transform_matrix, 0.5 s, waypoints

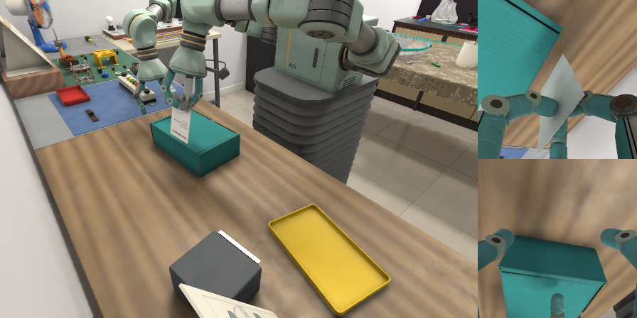R 548 -197 96, -3 20 -98, -98 19 7, 103, tips 0 -60 146, 52 30 147, -51 30 147. L 586 19 183, 35 5 -94, 34 93 18, 1, tips 0 10 131, 7 -3 132, -7 -2 132. Base. Camera 874 622 512, -50 -63 -60, -79 62 1
right matrix: -0.204 -0.978 -0.032 0.548 -0.959 0.194 0.205 -0.197 -0.194 0.072 -0.978 0.096; gripper: 0.103; thumb: 0.000 -0.060 0.146; index: 0.052 0.030 0.147; middle: -0.051 0.030 0.147
left matrix: -0.876 0.335 0.346 0.586 0.376 0.925 0.054 0.019 -0.302 0.178 -0.937 0.183; gripper: 0.001; thumb: 0.000 0.010 0.131; index: 0.007 -0.003 0.132; middle: -0.007 -0.002 0.132
base: 0.000 0.000 0.000

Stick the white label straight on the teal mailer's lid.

right matrix: -0.203 -0.979 -0.029 0.547 -0.959 0.193 0.207 -0.194 -0.197 0.070 -0.978 0.073
left matrix: -0.875 0.345 0.339 0.562 0.382 0.923 0.048 -0.039 -0.296 0.172 -0.940 0.180; gripper: 0.000; thumb: 0.000 0.007 0.129; index: -0.001 0.000 0.127; middle: 0.000 -0.001 0.127
